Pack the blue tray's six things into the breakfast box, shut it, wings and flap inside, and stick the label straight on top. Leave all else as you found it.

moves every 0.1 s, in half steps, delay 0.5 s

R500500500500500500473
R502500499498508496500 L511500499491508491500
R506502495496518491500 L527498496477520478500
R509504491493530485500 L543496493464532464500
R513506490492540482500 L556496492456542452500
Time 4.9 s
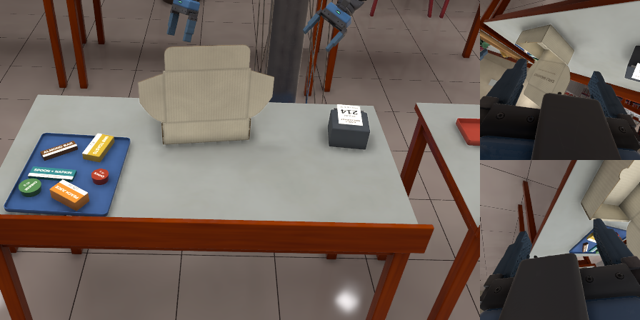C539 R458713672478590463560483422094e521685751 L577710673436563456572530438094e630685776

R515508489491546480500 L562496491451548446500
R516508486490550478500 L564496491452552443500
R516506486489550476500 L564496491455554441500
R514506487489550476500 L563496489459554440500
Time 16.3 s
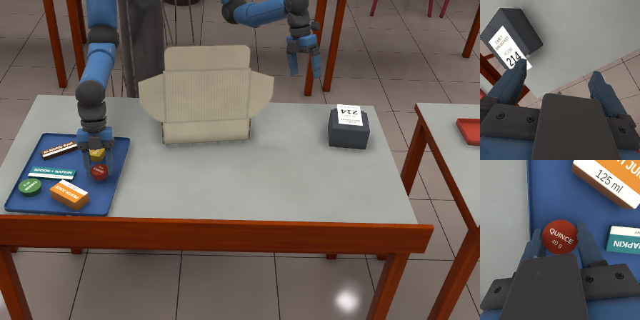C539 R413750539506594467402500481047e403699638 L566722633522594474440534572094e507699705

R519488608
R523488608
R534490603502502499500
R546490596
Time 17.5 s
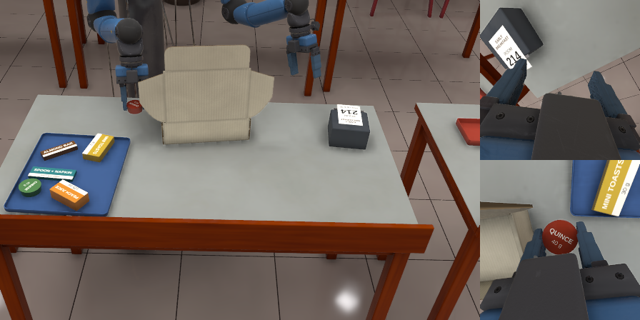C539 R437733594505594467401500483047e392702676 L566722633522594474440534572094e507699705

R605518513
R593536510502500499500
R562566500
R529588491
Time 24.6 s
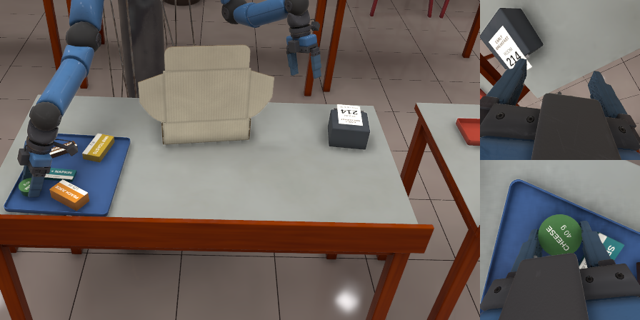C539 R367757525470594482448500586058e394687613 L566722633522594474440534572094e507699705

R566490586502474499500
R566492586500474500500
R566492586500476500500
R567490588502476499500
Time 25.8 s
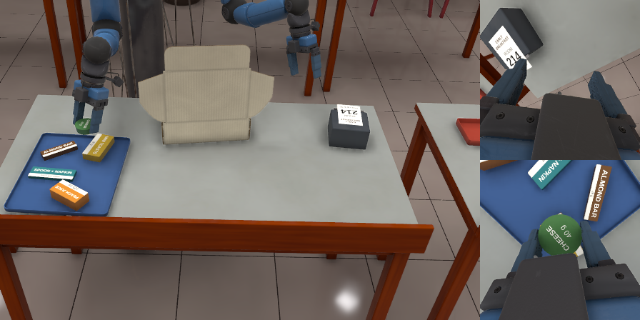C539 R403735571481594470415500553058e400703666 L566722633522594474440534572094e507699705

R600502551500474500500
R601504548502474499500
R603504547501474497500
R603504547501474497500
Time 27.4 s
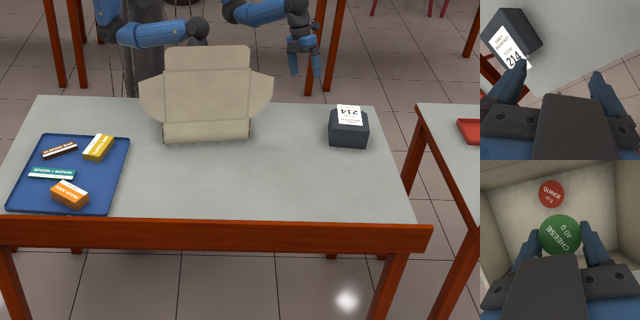C539 R481745615504594465401499486058e405703663 L566722633522594474439534572094e507699705

hold
hold
hold
hold
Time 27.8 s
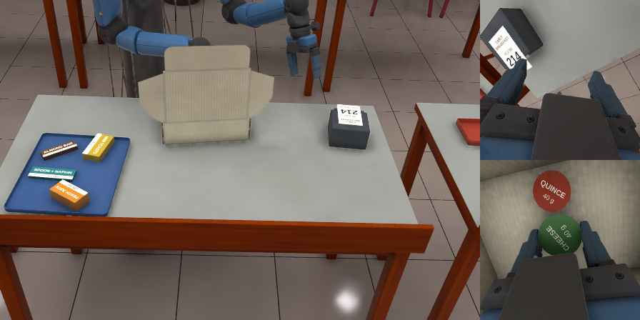C539 R482758613505594466401500485058e404703663 L566722633522594474440534572094e507699705

R499472503
R497440508
R496416511
R485406507
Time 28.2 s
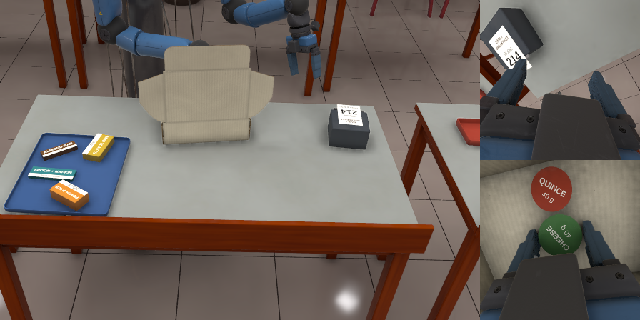C539 R482759614505594466401500485065e404703663 L566722633522594474440534572094e507699705

R458420491501506502500
R427446474503510501505
R408472463503512501500
R399490458501514502500
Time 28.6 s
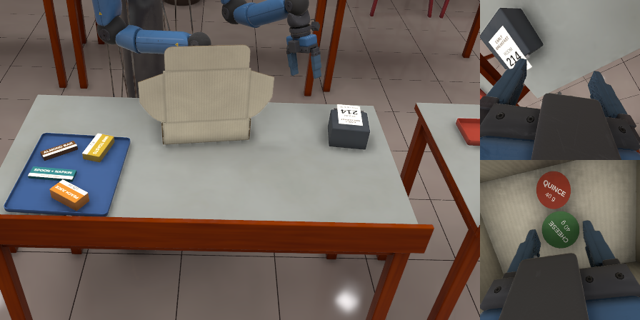C539 R482751615505594466401500485065e404703663 L566722633522594474440534572094e507699705

R396498455500514500500
R398500455500514500500
R400500454501514502500
R401502453501514502500
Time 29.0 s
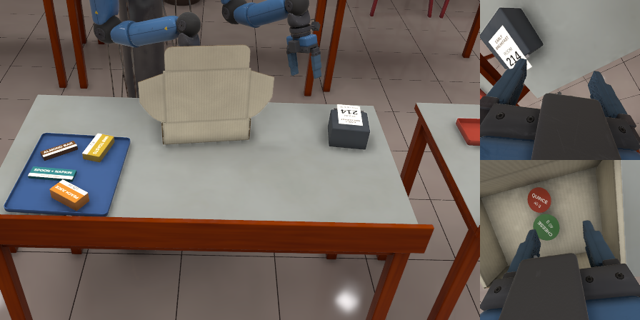C539 R468735610503594467400500491065e398703666 L566722633522594474439534572094e507699705

R402506450501514502500
R402508446501516502500
R405512442501516502500
R408516439500514500500
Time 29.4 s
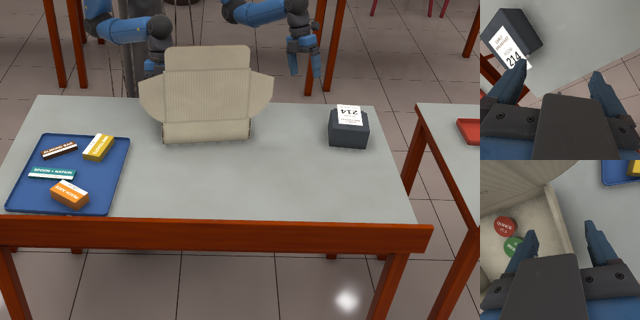C539 R445735601500595468400501501070e391702674 L566722633522594474440534572094e507699705

R411520440500514500500
R418524445501514502500
R446530463501510502500
R473534479501508502500
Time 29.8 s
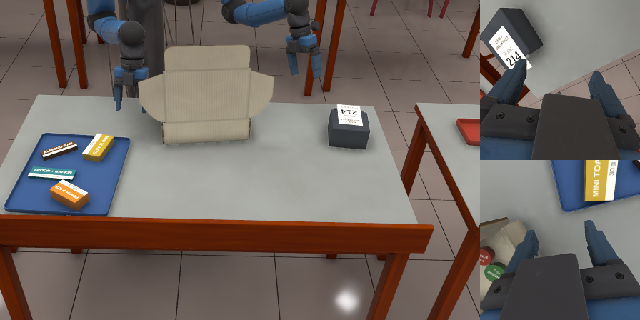C539 R424736589496595469401500512070e395702677 L566722633522594474440534572094e507699705

R490524493
hold
hold
hold
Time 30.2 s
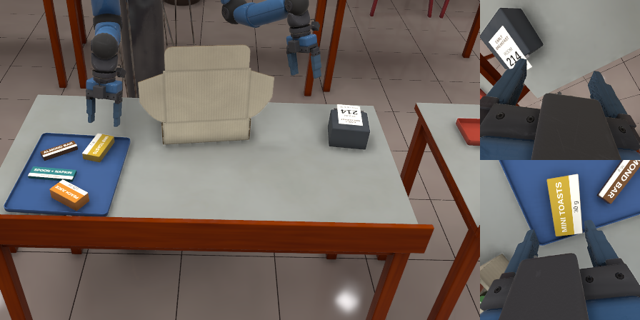C539 R407742578494595471402501521070e399703673 L566722633522594474440534572094e507699705

R497522493500500500497
R493544485500500500496
R493552481
R496550482500502500497
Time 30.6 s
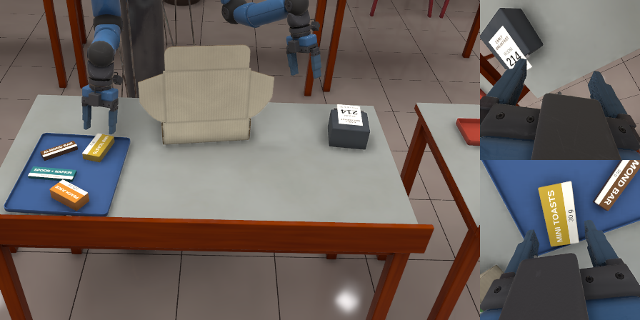C539 R406745577493595471403500523070e399703672 L566722633522594474440534572094e507699705

R497538488
R497526493500500500497
R498514496
R500502500498500501497
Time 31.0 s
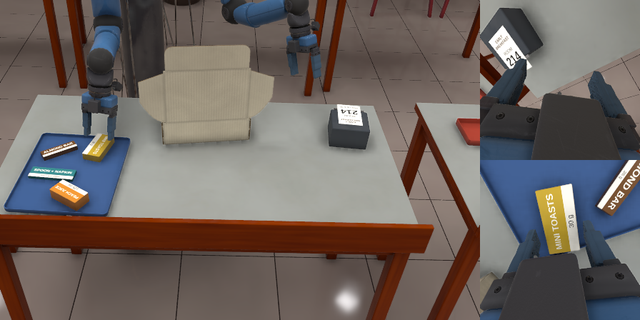C539 R405753575493596471403500523066e400703671 L566722633522594474440534572094e507699705

R500498500
R500500500500500500497
hold
hold
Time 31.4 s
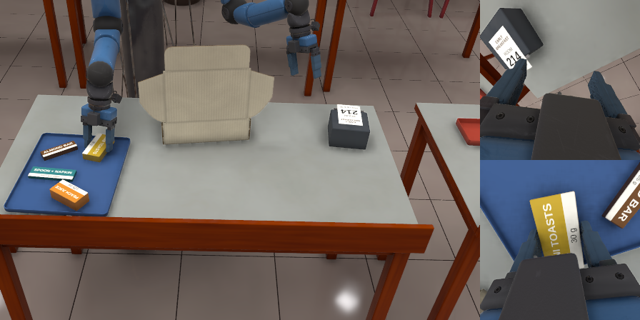C539 R405759572493596472403500524060e400703669 L566722633522594474440534572094e507699705

R500500500500500500497
hold
hold
R500472500
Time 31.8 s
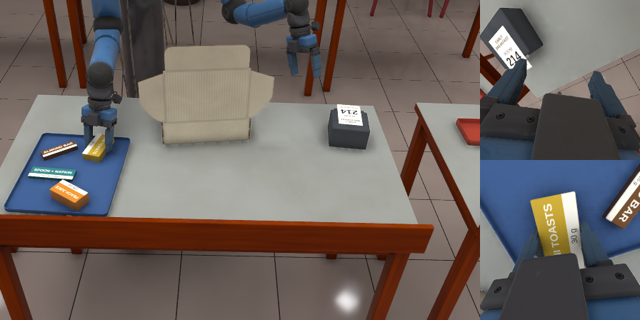C539 R405759572492595471403500524054e400703669 L566722633522594474440534572094e507699705

R501442502
R509418509500498500500
R521412521500496500500
R541432545500494500500
R558458568500490500500
R566474577500490500500
R571480578502490499500
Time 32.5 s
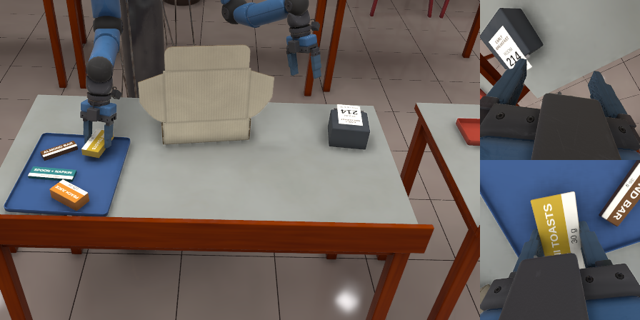C539 R405751573492595471403500524054e400703669 L566722633522594474440534572094e507699705

R577484572502488499500
R585488565501488497500
R591492555501488497500
R598494545500488500500
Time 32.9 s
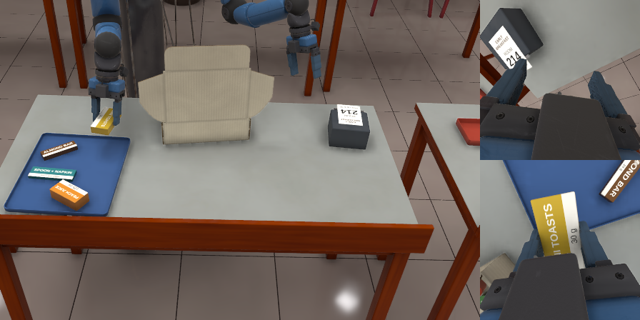C539 R415737584494595470402499518054e396702677 L566722633522594474440534572094e507699705

R604498534500488500500
R607502526502488499500
R608502521502488499500
R609502516502488499500
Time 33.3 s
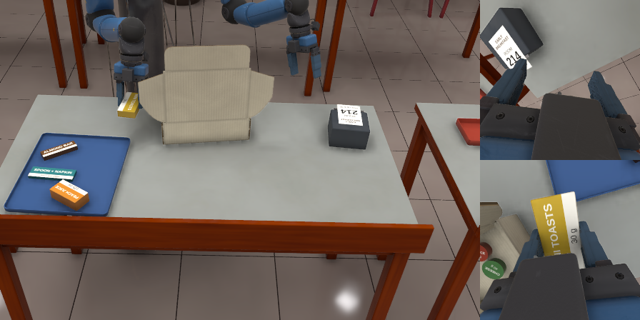C539 R433734599497595470400500510054e390701678 L566722633522594474440534572094e507699705

R608502514501490497500
R609502516501490497500
R609502516500488500500
R607506517500488500500
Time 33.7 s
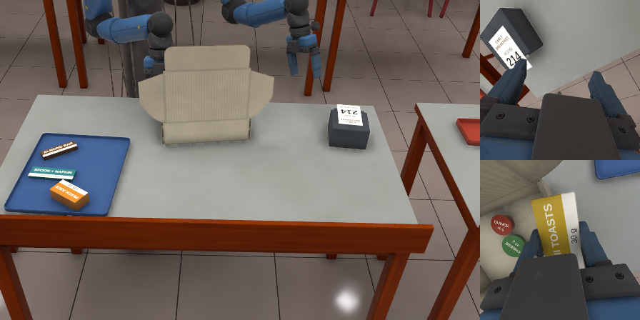C539 R455733606499595470400499501054e396703667 L566722633522594474440534572094e507699705

R601520513501490497500
R589540507501490497500
R557566500
R525586493
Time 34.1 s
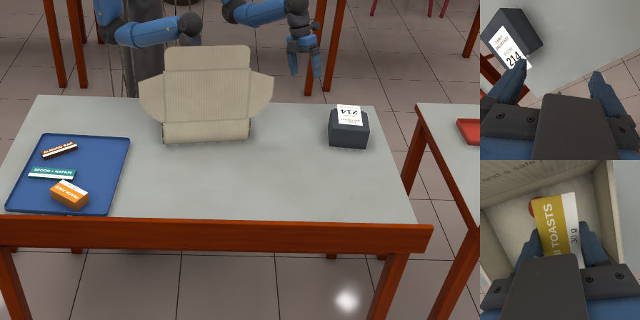C539 R476734609501595470400500494054e407703661 L566722633522594474440534572094e507699705

R507580490
R501562493
R498542496
R499528498500498500512
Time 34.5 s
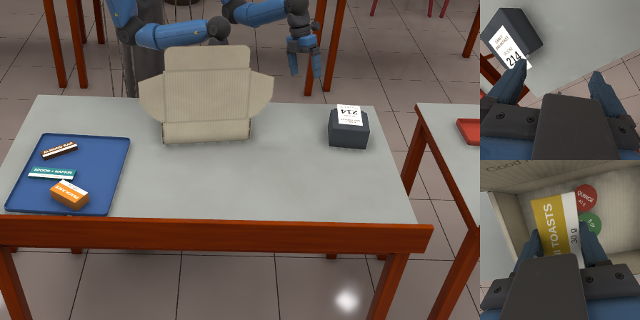C539 R500741612504595470401499485054e424700656 L566722633522594474439534572094e507699705

R500514500
R500504500
hold
hold
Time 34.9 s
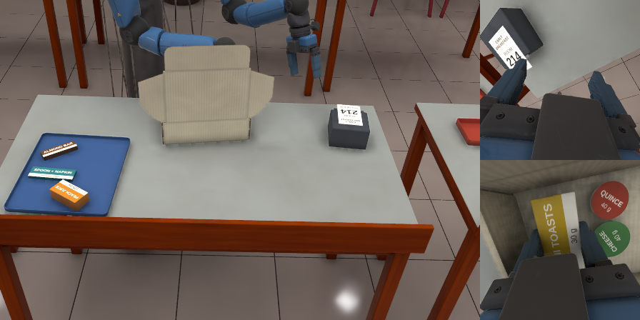C539 R501755610504595471401500485054e424699656 L566722633522594474440534572094e507699705

hold
R499470503
R497440508
R496418511
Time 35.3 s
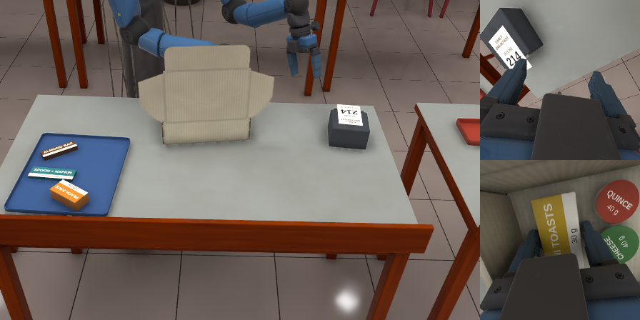C539 R501759610504595471401500484066e424699656 L566722633522594474439534572094e507699705

R486408508
R458422499500494500500
R426446488500488500500
R406474477500486500500
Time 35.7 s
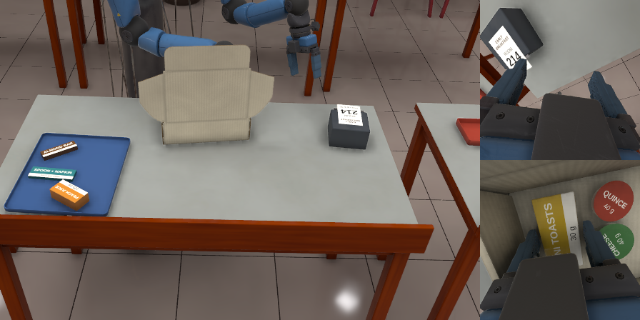C539 R501755610504595471401500484066e424700656 L566722633522594474440534572094e507699705

R398492474498484501500
R395498473498484501500
R397498472497484499500
R398498474498484501500
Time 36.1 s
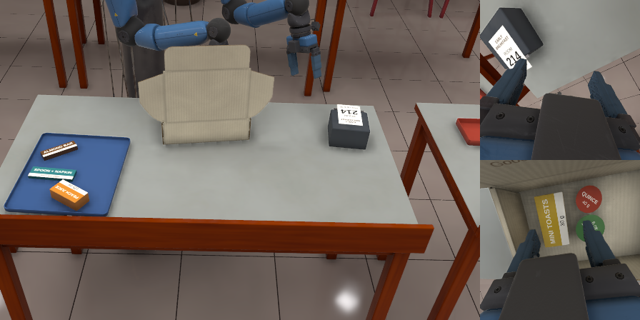C539 R492736610506595471402500480066e417701658 L567722633522594474439534572094e507699705

R398498474498484501500
R399500472498484501500
R401500466498484501500
R403500456500484500500
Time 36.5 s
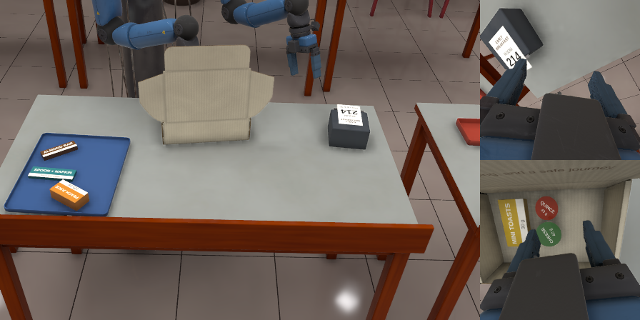C539 R469735604511595471405501468066e400703665 L566722633522594474440534572094e507699705

R409500445500482500500
R419502434498482501500
R429504422498484501500
R437504415498484501500
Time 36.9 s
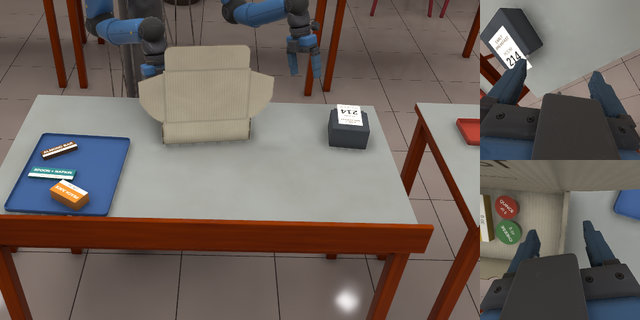C539 R447735598514595472410501456066e392702676 L566722633522594474440534572094e507699705

R443504409498484501500
R448504405498484501500
R448502405498484501500
R449502407498484501500
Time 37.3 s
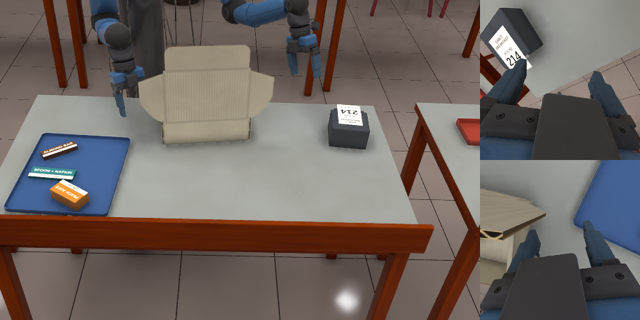C539 R428735584519595474417501444066e398703674 L566722633522594474440534572094e507699705

R449502407498486501500
R449502407497486499500
R449502409497484499500
R449504409498484501500
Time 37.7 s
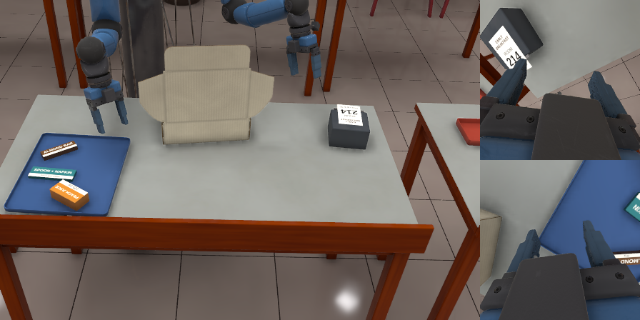C539 R416736564522594476425501434066e401703655 L566722633522594474440534572094e507699705

R449504409500484500500
R450506411498484501500
R456510419498486501500
R471520447498488501500
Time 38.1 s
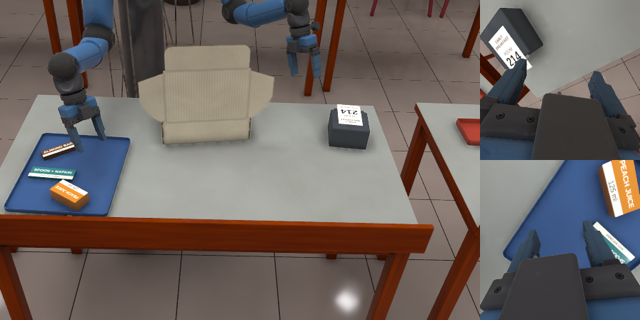C539 R405737543526594478434501425066e397698634 L566722633522594474440534572094e507699705

R486528474498492501500
R497520493498496501500
R500506500
R501500502500500500500
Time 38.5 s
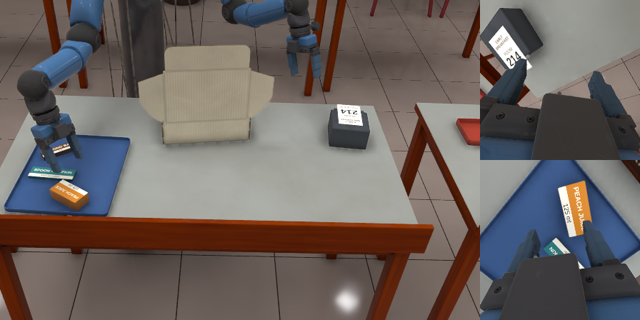C539 R394739524529594481444501417066e391687614 L566722633522594474440534572094e507699705

hold
R500500500
hold
hold
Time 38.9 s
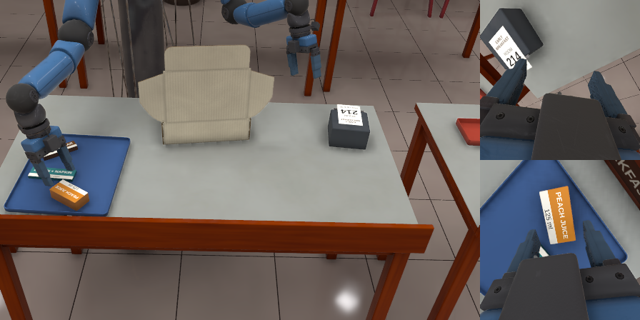C539 R392743520530594481447500415066e390684610 L566722633522594474440534572094e507699705

R508520498500500500497
R516542492
R519550489
R517548490
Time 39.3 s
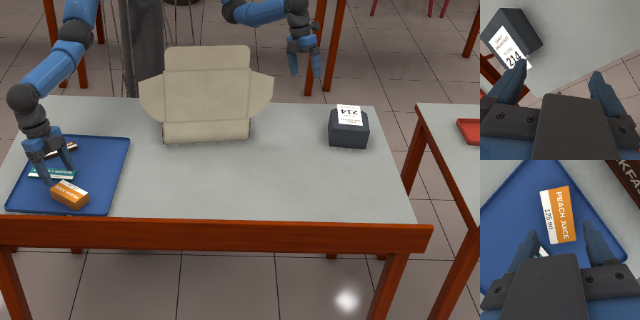C539 R392743520530594482447500415066e390684609 L566722633522594474440534572094e507699705

R512540492500500500497
R508526494
R504510498498500501497
R501502502
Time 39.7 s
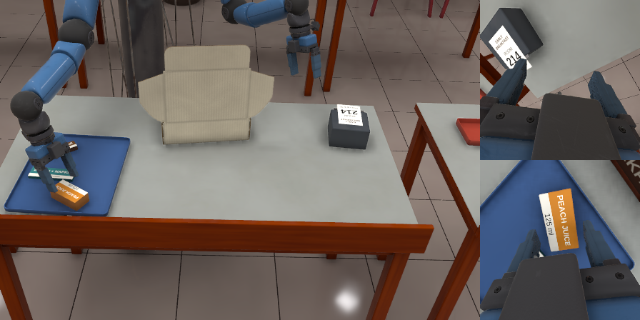C539 R395750519530594482447500415063e390682607 L566722633522594474440534572094e507699705

R500500500500500500497
R500500500
R500500500500500500497
hold
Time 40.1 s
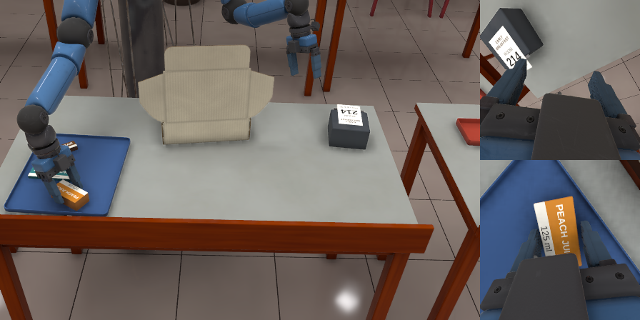C539 R397757517530594482448500415057e391680604 L566722633522594474440534572094e507699705

R500498500500500500497
hold
hold
hold
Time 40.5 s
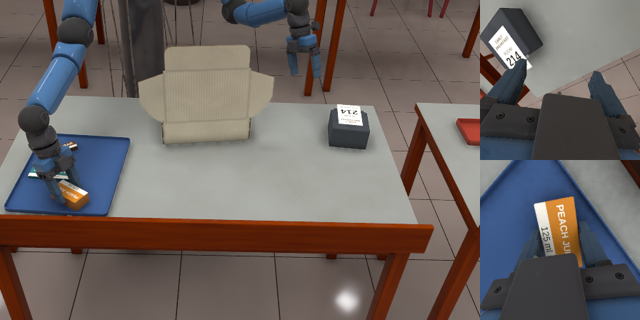C539 R397757518530594482448500415051e391679604 L566722633522594474440534572094e507699705

hold
R501496502
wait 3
R498468501
R499438503
R506416513500504500500
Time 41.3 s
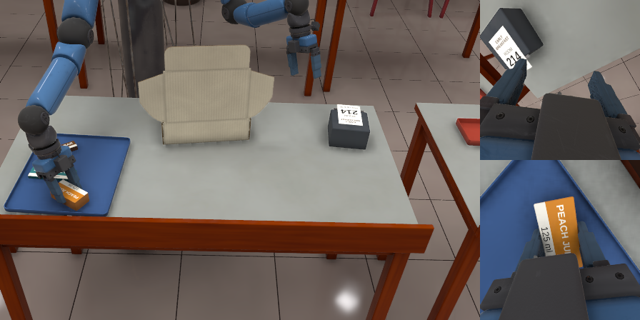C539 R397757518530594482448500415050e391680605 L566722633522594474440534572094e507699705

R514410531500506500500
R525436559500510500500
R537466584500516500500
R542484597499520498500
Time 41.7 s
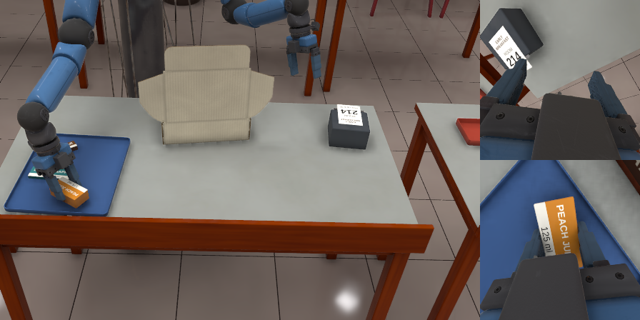C539 R397750518530594482448500415050e391682607 L566722633522594474440534572094e507699705

R541490600499520498500
R541494600502518499500
R542494597502518499500
R542492597500518500500
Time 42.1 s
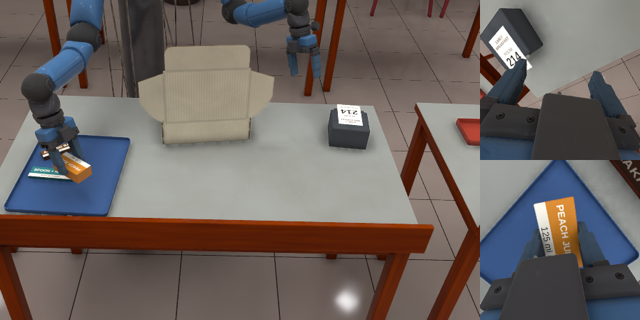C539 R402737530527594479441500420050e395692621 L566722633522594474440534572094e507699705

R541492600500518500500
R541492600500520500500
R543492599501520497500
R542492597501518497500
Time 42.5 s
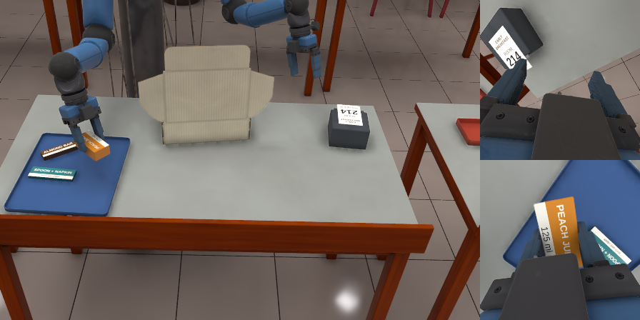C539 R410735549525594476431500428050e399699638 L566722633522594474439534572094e507699705

R541494598500518500500
R541494598500518500500
R540492596502518499500
R542492597502520499500
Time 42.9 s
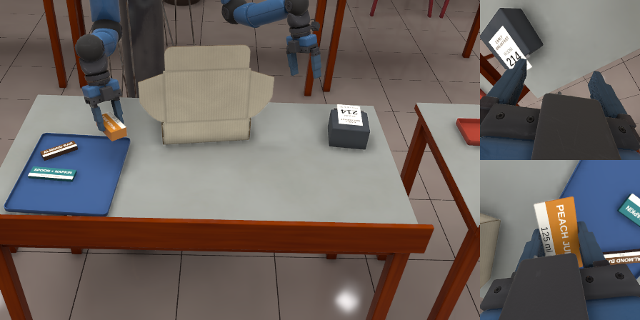C539 R421733573520594472419500441050e400703665 L566722633522594474439534572094e507699705

R547492593499520498500
R557494582499520498500
R569496565502522499500
R586500529502522499500
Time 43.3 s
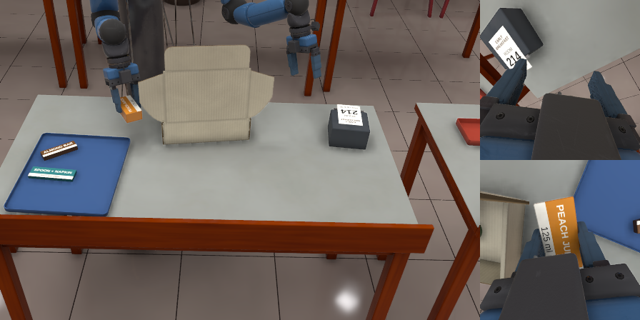C539 R430732595516594469412499453050e393701684 L566722633522594474440534572094e507699705

R598504493500522500500
R597520471500520500500
R584538463502516499500
R552562470502510499500
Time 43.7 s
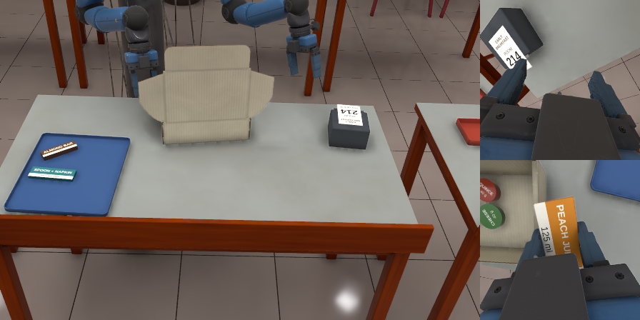C539 R442731613511594466405500468050e379699684 L566722633522594474440534572094e507699705

R521582479
R505580487
R498562492
R498542496
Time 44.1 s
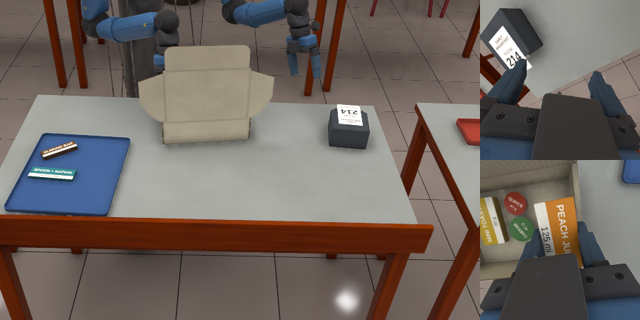C539 R462736608505594465401499483050e394703669 L567722633522594474439534572094e507699705

R499530498500500500510
R500516500
hold
hold
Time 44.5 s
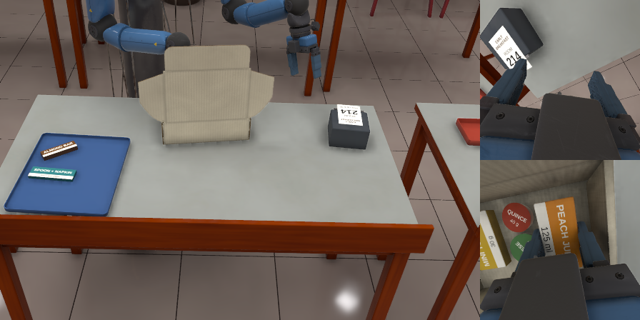C539 R465752604505594466401500485050e395703668 L566722633522594474440534572094e507699705

hold
hold
hold
hold
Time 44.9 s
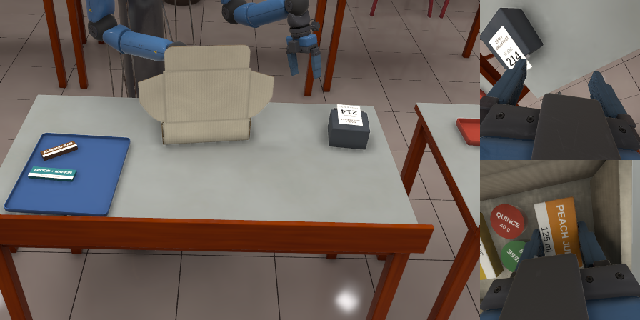C539 R466757604505594466401500485060e395703668 L566722633522594474439534572094e507699705

hold
R500500500
R500502500
hold
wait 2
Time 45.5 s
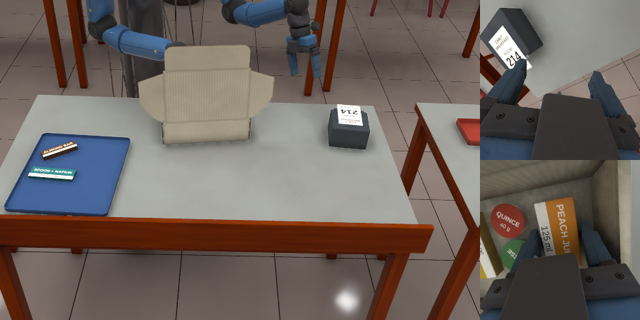C539 R465757604505594466401500485060e395703668 L566722633522594474440534572094e507699705

R500470504
R497438508
R488418508500504500500
R476410505500510500500
R447432489500524500500
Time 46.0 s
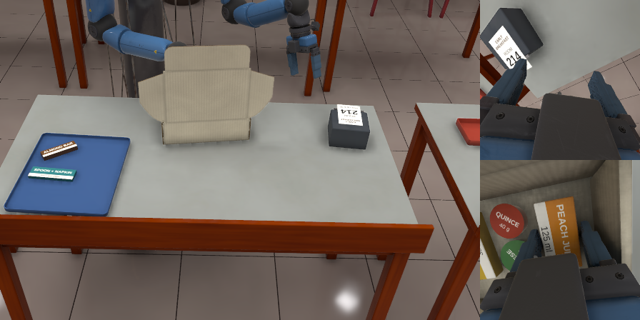C539 R465757604505594466401500485060e395703668 L566722633522594474440534572094e507699705

R416462470500538500497
R399484463500546500500
R394494461500548500500
R394498461501548502500
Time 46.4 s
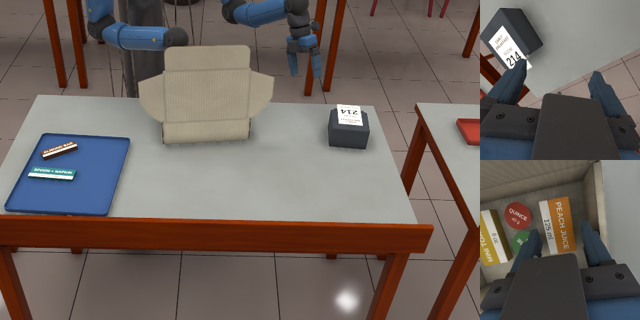C539 R463740606504594465401500489060e395703668 L566722633522594474440534572094e507699705

R394498461501548502500
R396500460498548501500
R398500459498548501500
R399502452501550502500
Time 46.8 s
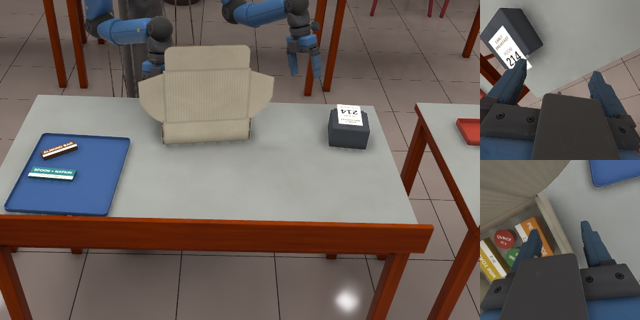C539 R445735600495594466401501516060e392702672 L566722633522594474440534572094e507699705

R403502443501552502500
R414506432501552502500
R423508423501552502500
R435510415500550500500
